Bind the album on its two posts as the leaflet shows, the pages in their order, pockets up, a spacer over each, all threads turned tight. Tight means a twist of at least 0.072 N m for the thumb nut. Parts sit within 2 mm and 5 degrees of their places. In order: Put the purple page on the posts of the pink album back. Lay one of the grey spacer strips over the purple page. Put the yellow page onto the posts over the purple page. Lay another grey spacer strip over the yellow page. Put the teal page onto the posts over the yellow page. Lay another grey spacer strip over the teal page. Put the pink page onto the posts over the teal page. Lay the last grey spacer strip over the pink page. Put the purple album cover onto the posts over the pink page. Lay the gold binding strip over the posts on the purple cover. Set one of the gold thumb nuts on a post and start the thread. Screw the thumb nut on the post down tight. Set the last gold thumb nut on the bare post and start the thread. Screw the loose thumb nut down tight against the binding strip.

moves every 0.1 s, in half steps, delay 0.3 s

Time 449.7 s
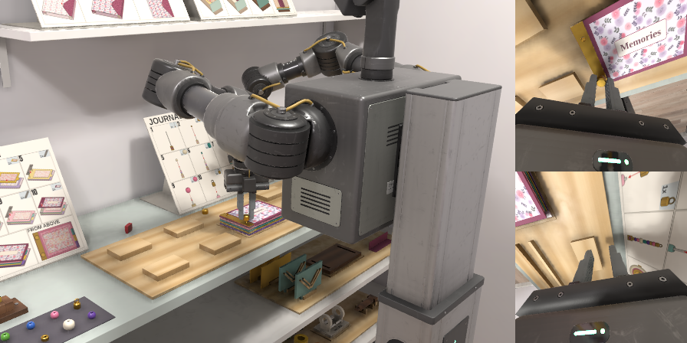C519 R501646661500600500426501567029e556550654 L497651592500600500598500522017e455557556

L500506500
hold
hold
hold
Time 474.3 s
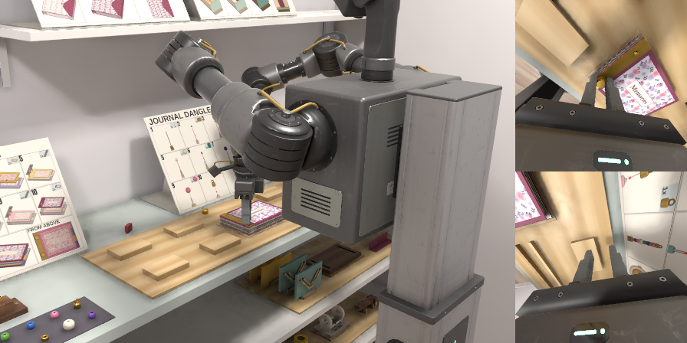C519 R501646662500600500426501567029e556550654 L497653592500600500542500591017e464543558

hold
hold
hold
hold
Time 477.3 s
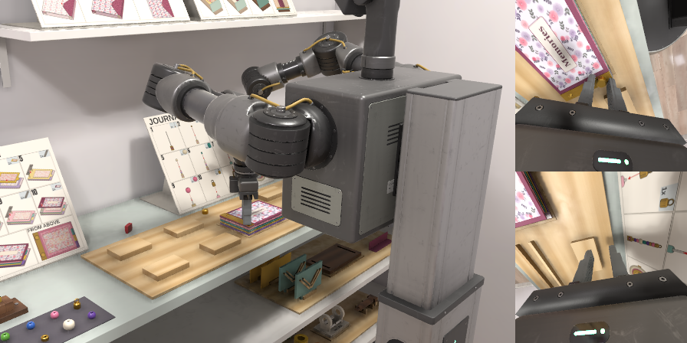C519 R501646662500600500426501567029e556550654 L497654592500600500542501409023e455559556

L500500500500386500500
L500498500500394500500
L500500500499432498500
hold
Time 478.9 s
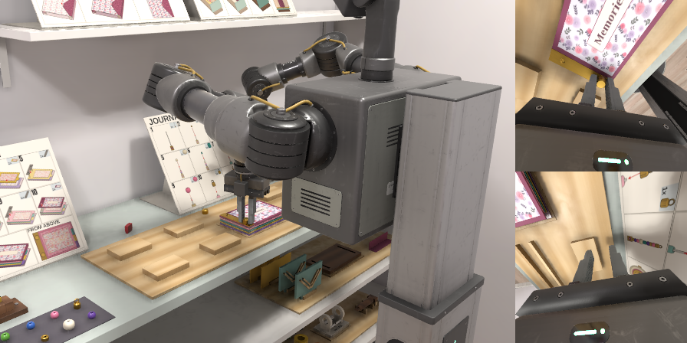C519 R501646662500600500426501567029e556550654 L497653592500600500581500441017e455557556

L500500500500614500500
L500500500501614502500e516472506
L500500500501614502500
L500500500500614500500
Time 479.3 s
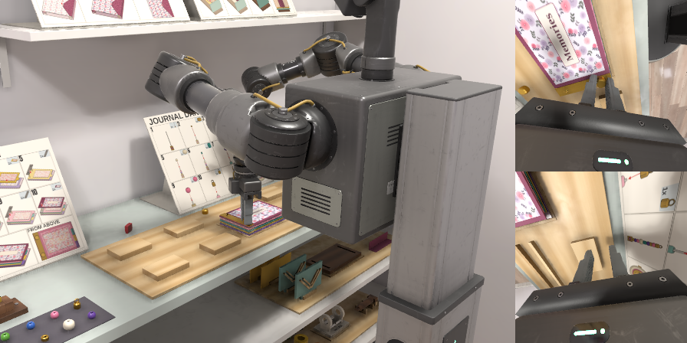C519 R501646662500600500426501567029e556550654 L497653591500600500499500400017e457553557

L500500500500614500500e516474504
L500500500500614500500
L501500502500612500500
L501500502500614500500
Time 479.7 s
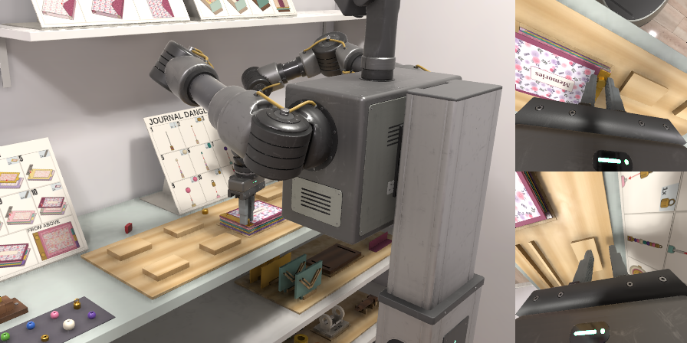C519 R501646662500600500426501567029e556550654 L497654591500600500425500434017e461547558

L501500502500614500500e504492501
L501500502500614500500e495502497
L501500502500614500500e495502497
L500500500500614500500
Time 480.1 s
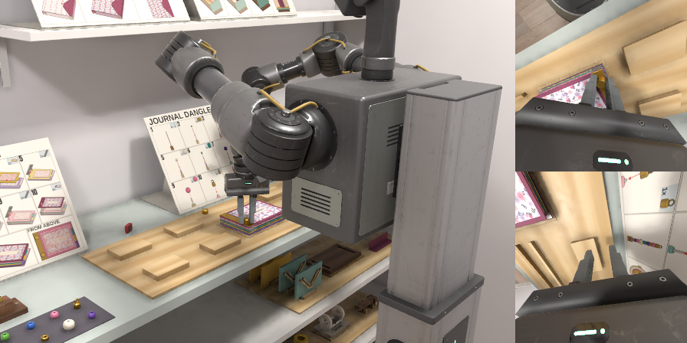C519 R501646662500600500426500567029e556550654 L497654591500600500400500501017e463544558

L500500500500614500500e498500499
L499500498500614500500
L499500498500614500500e496504499
L500500500500614500500
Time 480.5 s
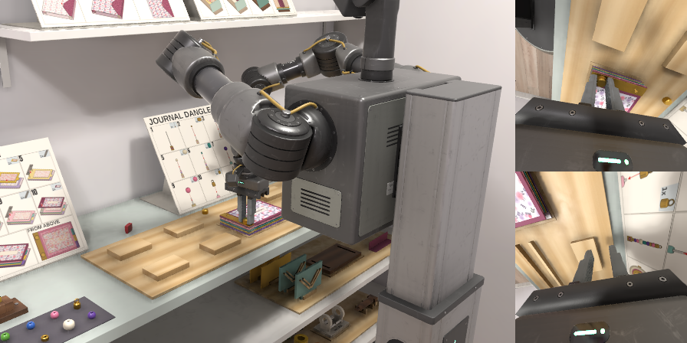C519 R501646662500600500426500567029e556551654 L497654592500600500434500575017e463544558

L500500500500616500500e496506499
L500500500500614500500
L500500500500614500500
L500500500500608500510
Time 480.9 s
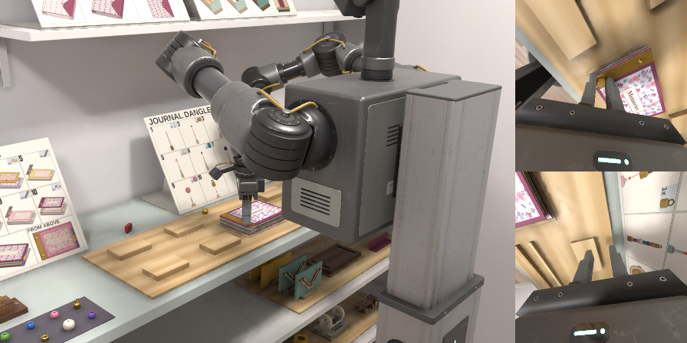C519 R501646662500600500426501567029e556550654 L497654591500600500511500599018e463544558

L502500499500568500500
L500498500500526500500
hold
hold
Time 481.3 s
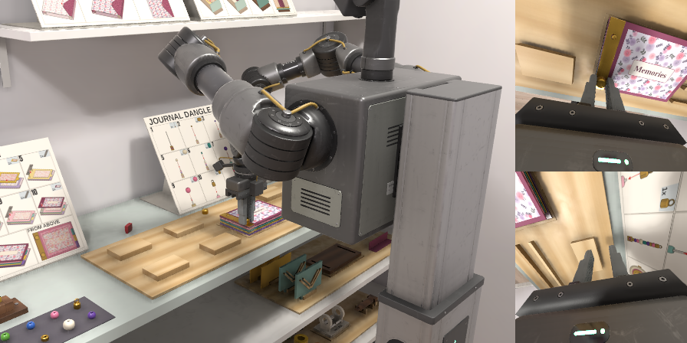C519 R501646662500600500426501567029e556550653 L497654592500600500573500568026e465541559

hold
L500490500
R499500498 L500474500
R491500490 L499450496
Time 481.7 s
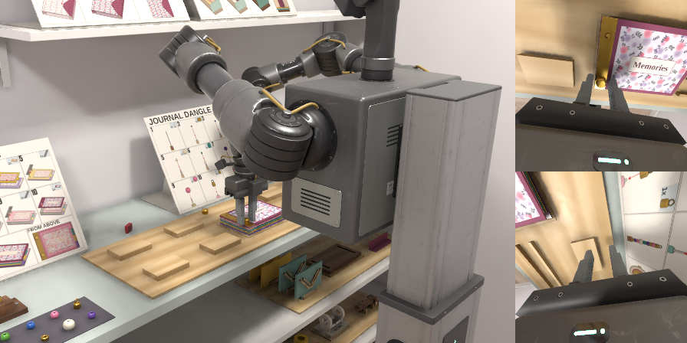C519 R501646662500600500426501567029e556550654 L497653592500600500574500567028e465541559

R480498477 L493432490500498500522
R465498458 L477428473500484500500
R449498442 L462434457500470500500
R436500432 L445456443500462500500
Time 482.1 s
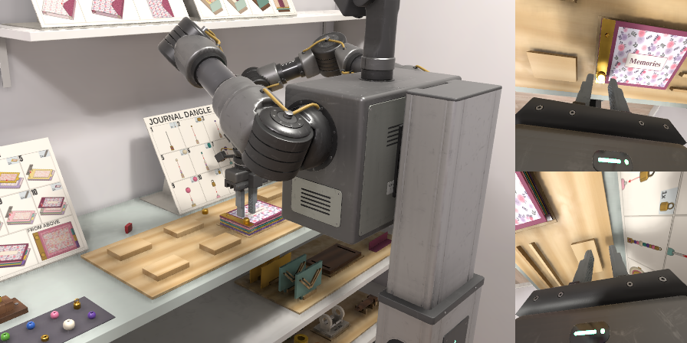C519 R499646660500600499426501567029e554551652 L496644591500600501573500568028e464533555

R430500425 L438480433498460499500
R428502421 L435494430498460499500
R428500421 L435498428500460500500
R431498424 L435500428500462500500e446494431
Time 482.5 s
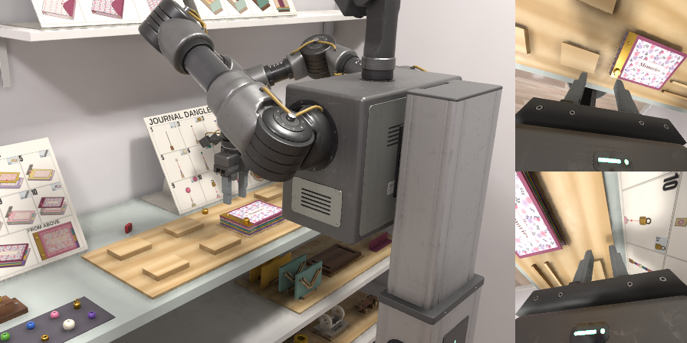C519 R484646644500600500426501567029e543552645 L484634578500600500551500586050e454526543

R436498427 L435500428500462500500
R449500440 L437500429500460500500e441510420
R463500459 L440500430498460501500e437522416
R480500481 L448500445498462501500
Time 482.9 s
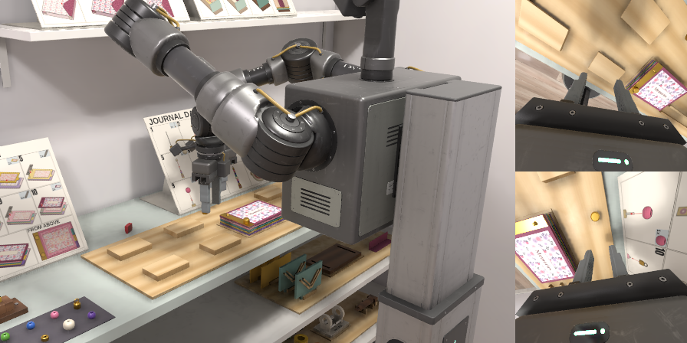C519 R471646628501600500426501567029e530554632 L470634562500600501524499597050e441524527

R494500495 L463500461498464501500
L484500480498476501500
L496498495
hold
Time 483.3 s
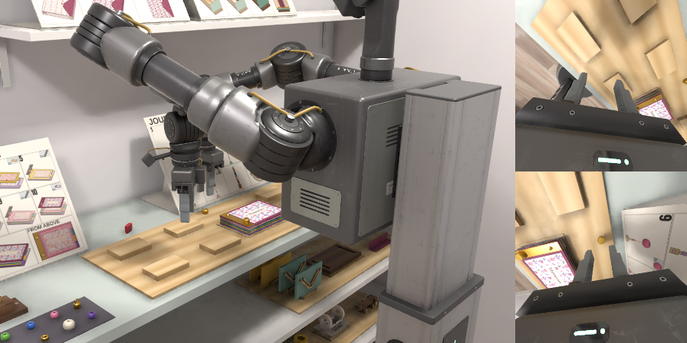C519 R467646624501600500426501567029e525555626 L461634552500600500497500600050e432528512

hold
R499536498
R499566498
R499566498
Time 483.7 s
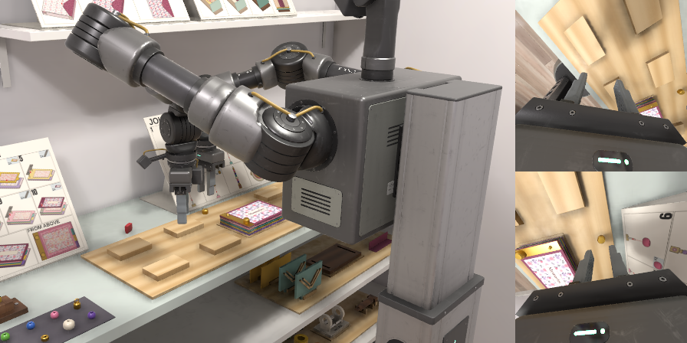C519 R467646625500600500426501567029e525555626 L461634552500600500496500600050e431528511

R499544502
R500528500
R501518498500500500484
R501510498
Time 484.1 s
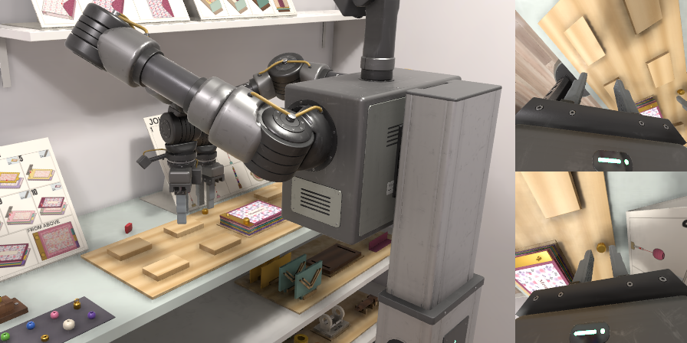C519 R467659624500600499426501567029e524563625 L460634552500600500496500600050e431528511

R500504500
hold
R500500500
R500488500
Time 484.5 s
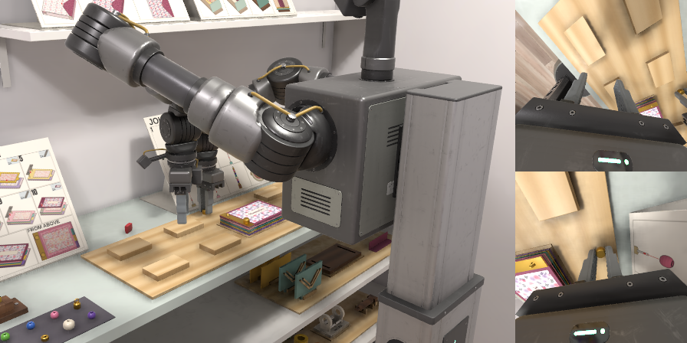C519 R467660624500600499426501567017e523565625 L461634551500600500496500600050e431528511

R500472500
R502450499
R507438494500494500500
R518442478500464500500
R532458461500432500500
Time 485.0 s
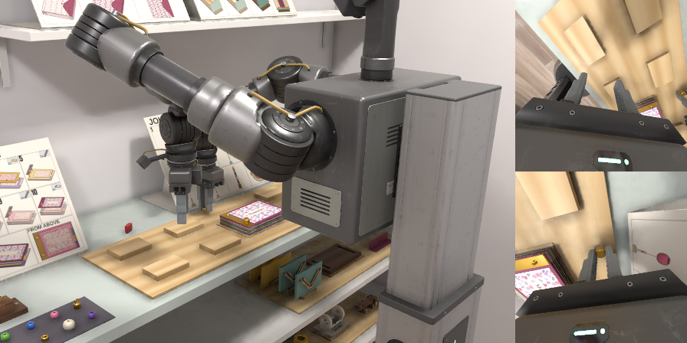C519 R467657624500600499426501567017e524561625 L460634552500600500496500600050e431528511

R540476451500416500500
R544488445499412498500
R545496443499412498500
R544498445498412499500
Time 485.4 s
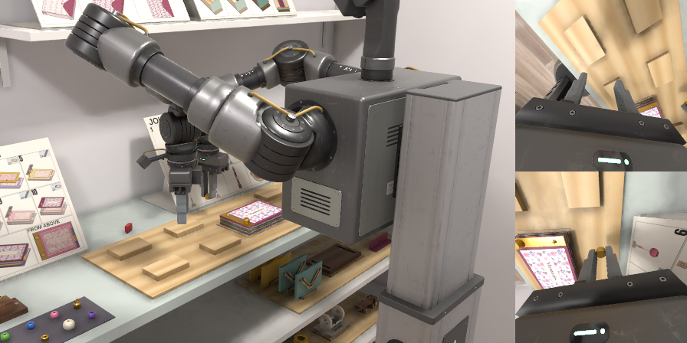C519 R471646618500600500408500539017e528550628 L461634552500600500496500600050e431528511

R540498453498412501500
R532498461498420501500
R518500478500450500500
R506500492499480498500
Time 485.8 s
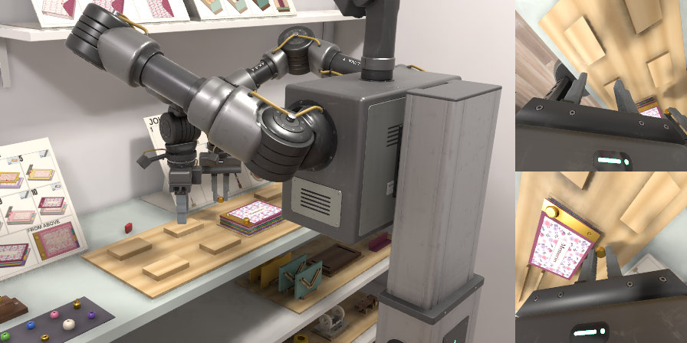C519 R482645606500600500406500467017e530543628 L461634551500600500496500600050e431528511

hold
hold
R504518499
R507532496
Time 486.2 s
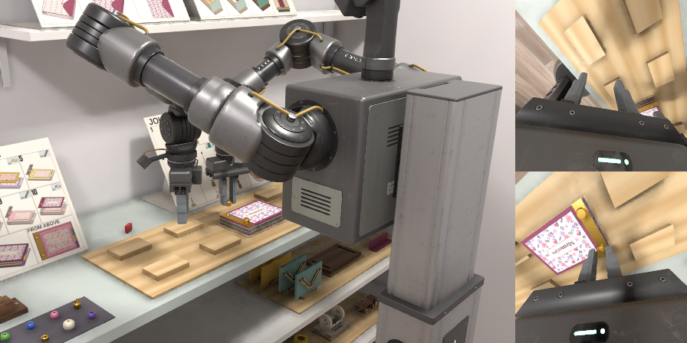C519 R484645603500600500416500446017e530541627 L461634551500600500496500600050e431528511

R505532496
R499520498
R498512501
R502508499
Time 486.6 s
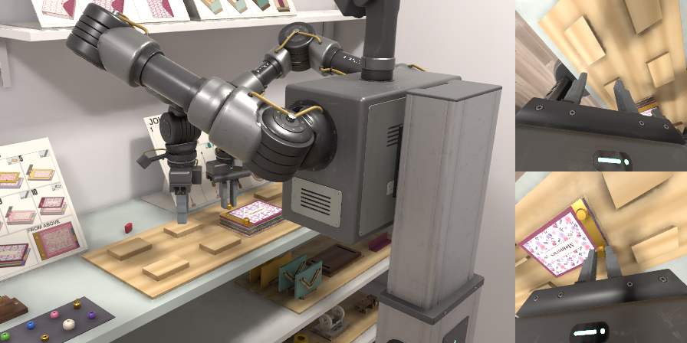C519 R485650602501600500416500446017e529545628 L461634552500600500496500600050e431528511

R502508499
R502510499500500500500
hold
R501508502
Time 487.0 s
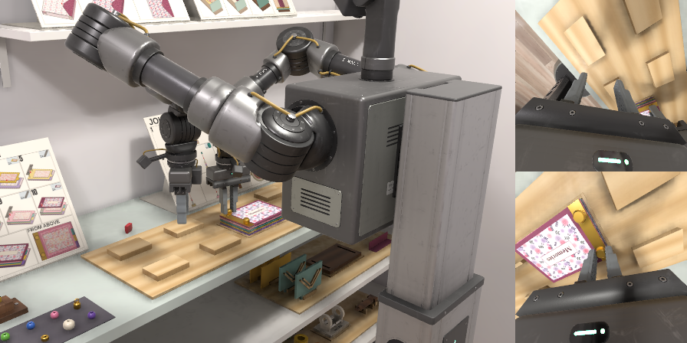C519 R485651602500600500416500446017e529546628 L461634551500600500496500600050e431528511

hold
hold
R501506502500546500500
R501506502500592500500
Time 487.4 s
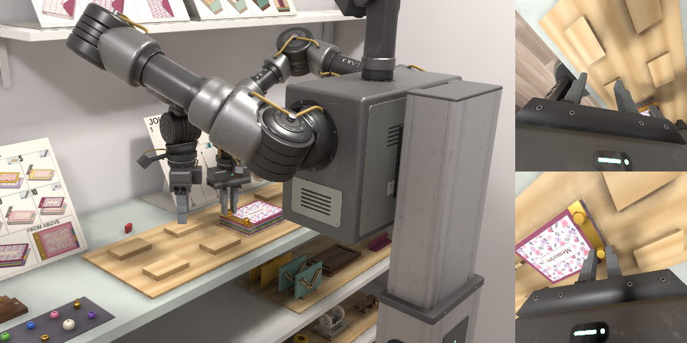C519 R485652602500600500416500446017e529546628 L461634551500600500496500600050e431528511

R501506504500612500500
R501504504500612500500
R502504506502612499500
R502504506501612498500
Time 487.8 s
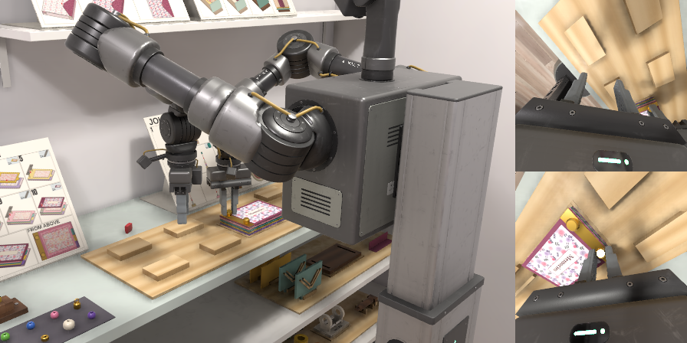C519 R485652602500600499400500495017e529550630 L461634551500600500496500600050e431528511

R504504505501612498500e502522508
R504506505501614498500
R506506507501614498500
R508506506499614498500e505518509
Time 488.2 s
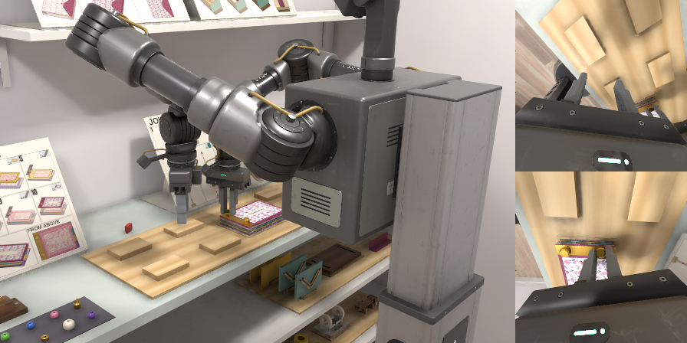C519 R484652602500600499421500561017e530555632 L461634551500600500496500600050e431528511

R508506506499612498500e504506505
R510506505501614498500e501506502
R510508505501612496500e497504497
R509508503501612496500e497502497
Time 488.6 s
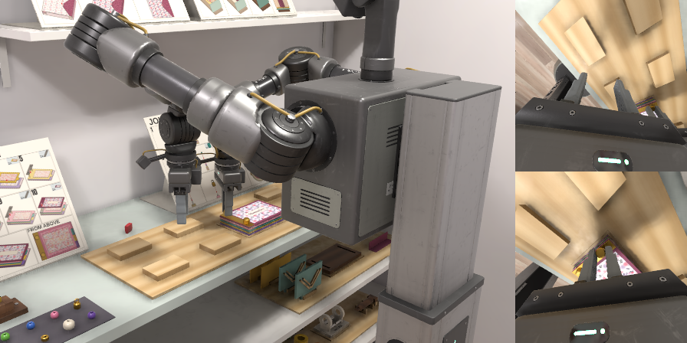C519 R484652602499600499501501600017e531558634 L460634551500600500496500600050e431528511

R509510503501612496500e497502497
R509510502499614496500e498512499
R508510500499614496500e497504497
R506510498499612498500e501506502
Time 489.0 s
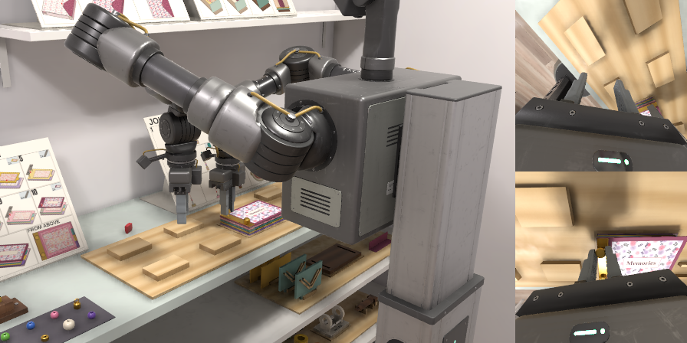C519 R484651602499600500573501568017e531558634 L460634551500600500496500600050e431528511

R506510498499612498500e500500500
R505508496498612499500e501508502
R505508496498614499500e501508502
R503506495498612499500e498510499
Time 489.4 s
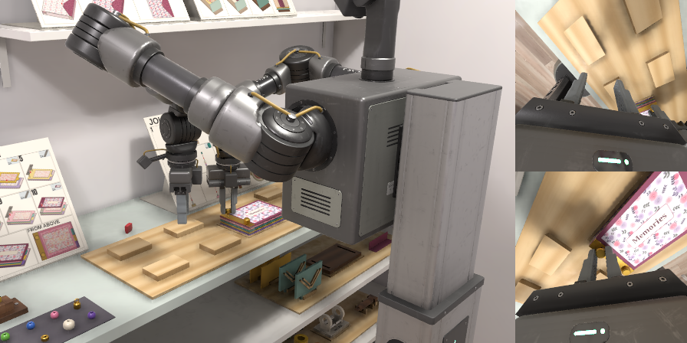C519 R484652603499600500600501503017e531558634 L461634552500600500496500600050e431528511

R505506494497612497500e497502497
R505506494498612499500e500502500
R505504494499612498500e501506502
R505502494498612499500e497506497
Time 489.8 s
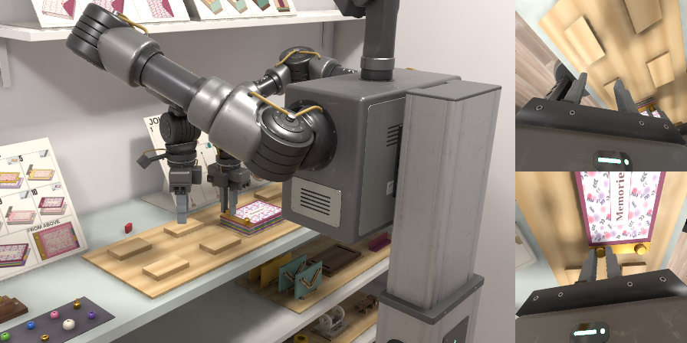C519 R484652603499600500570501429017e531558634 L461634552500600500496500600050e431528512

R505502496498612499500
R505502496498604499500e501518502
R505502496499566498500
R505502496499526498500
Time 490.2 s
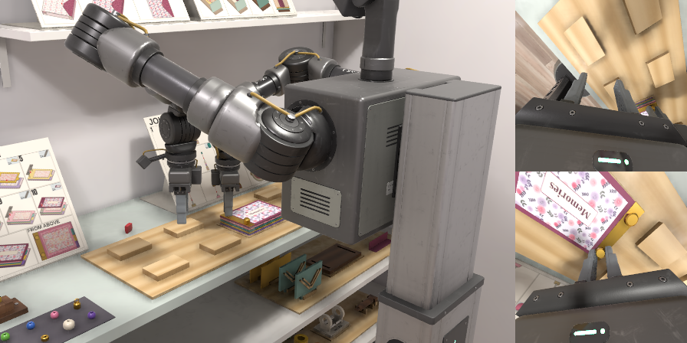C519 R484652603499600500497500400017e531559634 L460634552500600500496500600050e431528511

hold
hold
R501500498
R498500501
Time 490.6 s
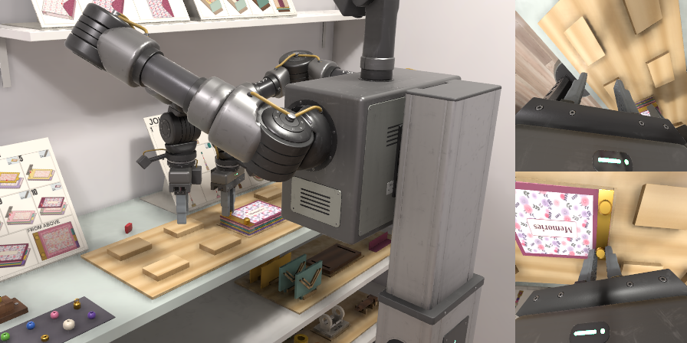C519 R484653603500600501458500409017e531561634 L460634552500600500496500600050e431528511

hold
hold
hold
R500500500500500500510
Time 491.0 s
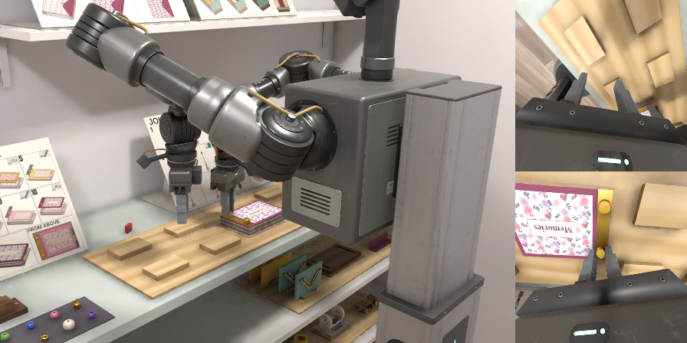C519 R484653603500600500458500409017e531561634 L461634552500600500496500600050e431528511

R500500500500500500506
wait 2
R500500500500476500500
R500500500500432500500
R500500500500400500500
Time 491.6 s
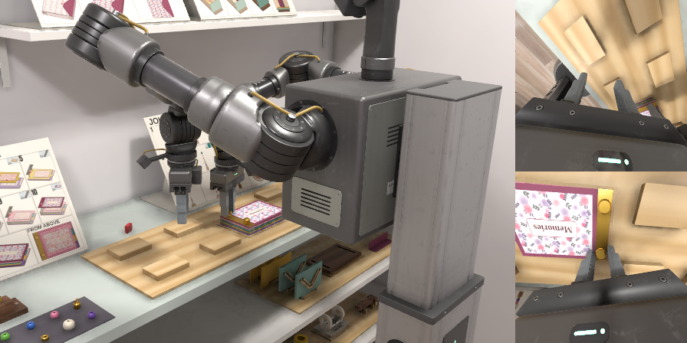C519 R484653603500600500458500409023e531561634 L461634551500600500496500600050e431528511

R500500500498390501500e498470492
R500500500498388501500
R500498500500390500500
R500500500500390500500
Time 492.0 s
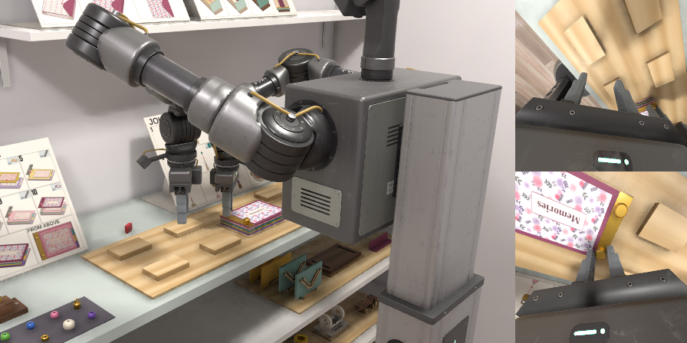C519 R484653603500600500519500402023e530557633 L461634552500600500496500600050e431528511

R500500500500390500500e497472489
R502500499500390500500
R500498500500388500500e495468483
R502500499500390500500
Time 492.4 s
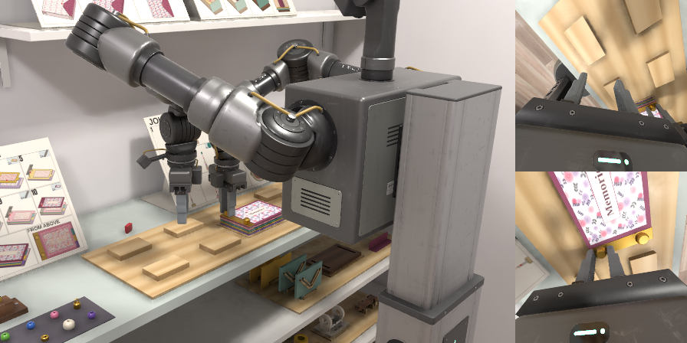C519 R484653603501600500579499438023e529552630 L461634552500600500496500600050e431528511

R500498500500390500500
R500500500498390501500e498490494
R500500500498390501500
R501500502500390500500e500498500
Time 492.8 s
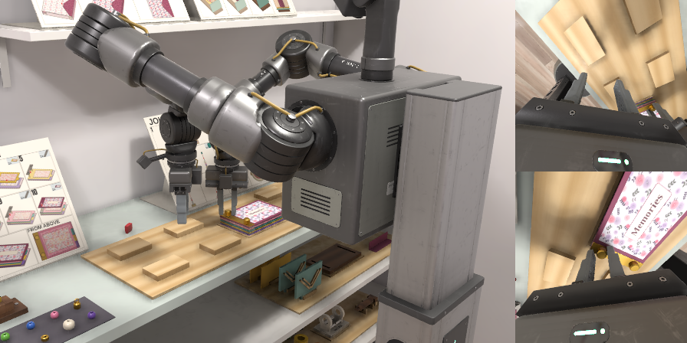C519 R484653603501600500597499525023e528546626 L461634552500600500496500600050e431528511

R500498500501388502500e501502502
R500500500498388501500e504502505
R500500500498388501500e499498498
R500500500500390500500e499496498
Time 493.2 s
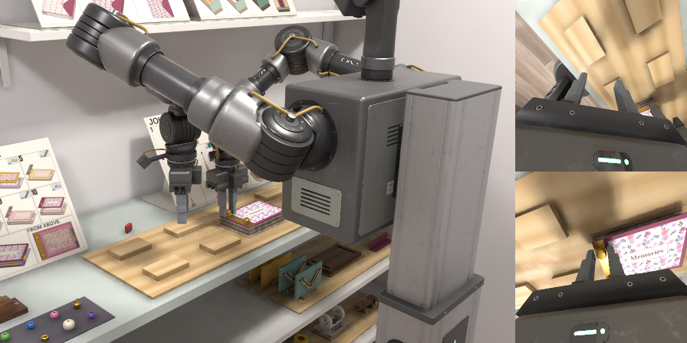C519 R484653603500600500548500588023e528545626 L461634552500600500496500600050e431528512

R500500500500390500500e501502502
R500500500500388500500e501502502
R500500500498388501500e501504502
R500500500498388501500
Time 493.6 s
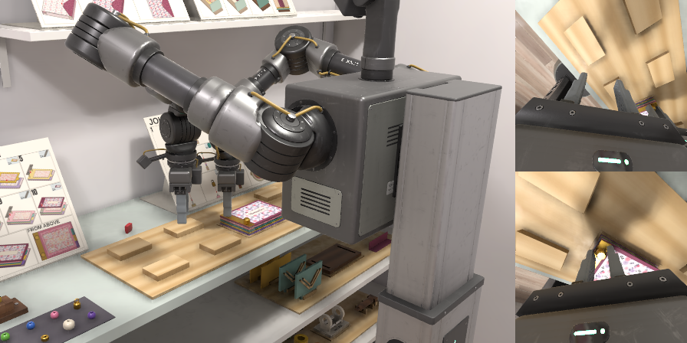C519 R484653603501600500469500595023e528545626 L461634552500600500496500600050e431528512

R500500500500390500500e499498498
R500498500501390502500e501502502
R502500499500388500500e501502502
R500500500500388500500
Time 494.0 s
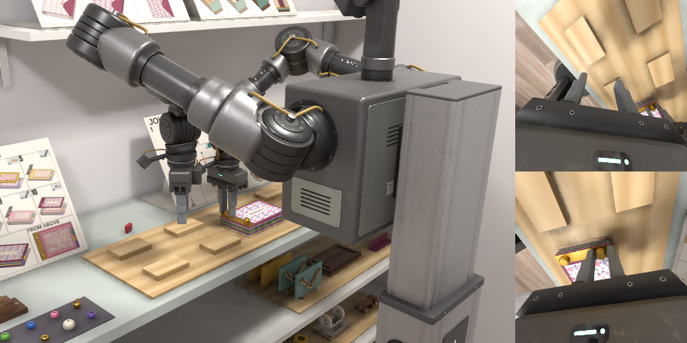C519 R484653603500600500414501551023e528545626 L461634552500600500496500600050e431528511

R500500500500388500500
R500498500500414500500
R502500499500456500500
hold
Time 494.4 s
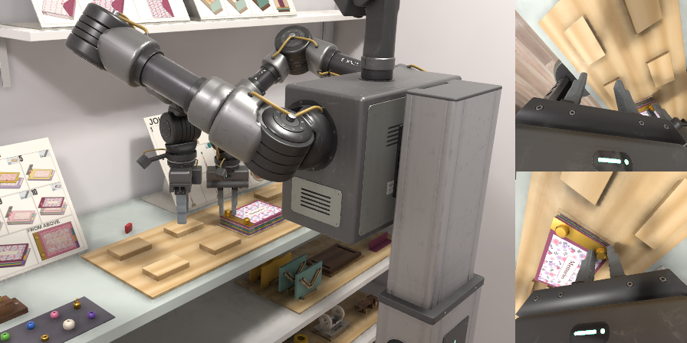C519 R484653603500600500407500463023e527543624 L461634552500600500496500600050e431528511

hold
R500500500500502500490
hold
hold
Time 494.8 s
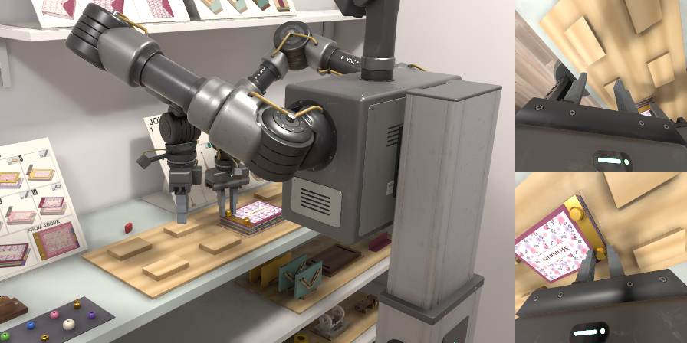C519 R484653603500600500416500445023e527542623 L461634552500600500496500600050e431528511

hold
R500498500500524500500
R500498500500568500500
R500498500500600500500
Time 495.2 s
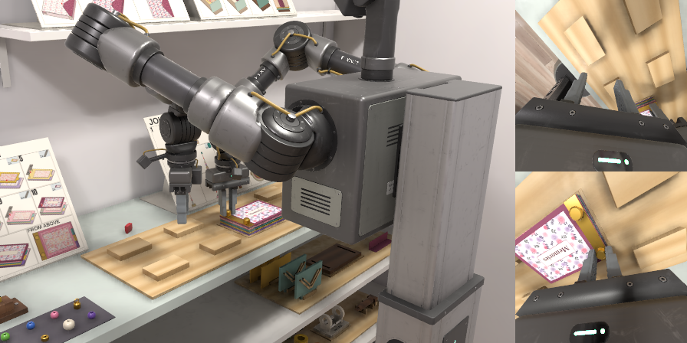C519 R484653603500600500416500446017e527542623 L461634552500600500496500600050e431528511

R500500500500608500500
R500500500500610500500
R499500498500612500500
R499498498500612500500
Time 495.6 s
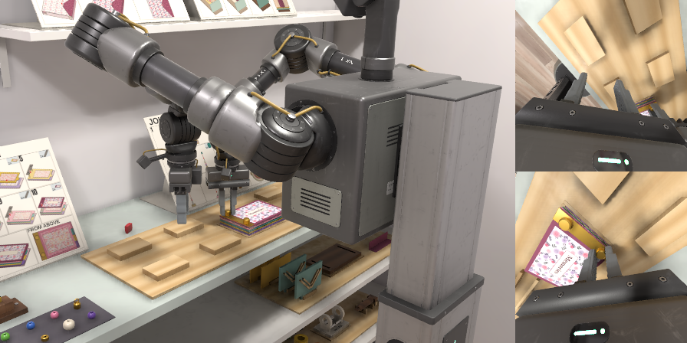C519 R484653603500600500400500505017e528546627 L461634552500600500496500600050e431528511

R499498498500610500500
R499500498500612500500e506520513
R500500500500610500500
R500500500500610500500
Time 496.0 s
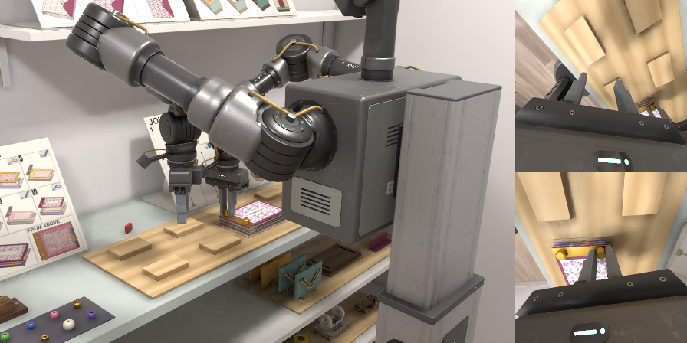C519 R484653603501600500428500569017e529552630 L461634552500600500496500600050e431528511

R500498500501612502500
R500498500500610500500
R500500500500610500500e501508502
R500500500502612499500
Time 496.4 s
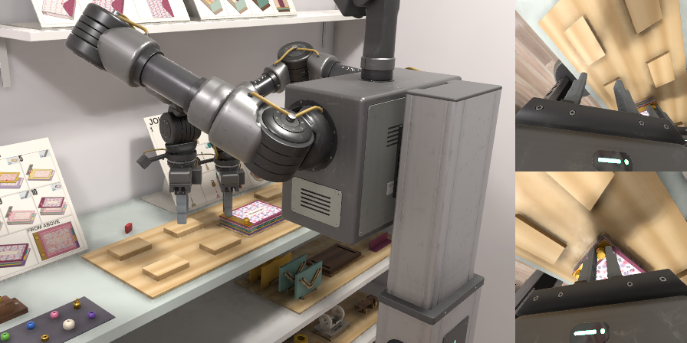C519 R484653603500600500512500599017e530558633 L461634552500600500496500600050e431528511

R500498500502610499500e496496495
R500498500500612500500e499496498
R500500500500612500500e500500500
R500500500500612500500e500500500
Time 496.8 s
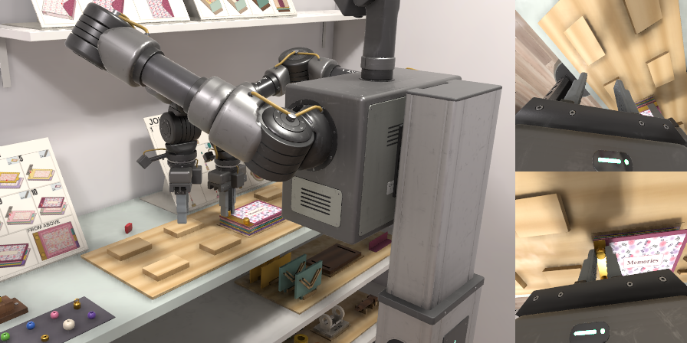C519 R484653603500600500574500568017e530559634 L461634551500600500496500600050e431528511

R502500499500612500500e500500500
R502498499499610498500e499496498
R500500500499610498500
R500500500500612500500e500500500
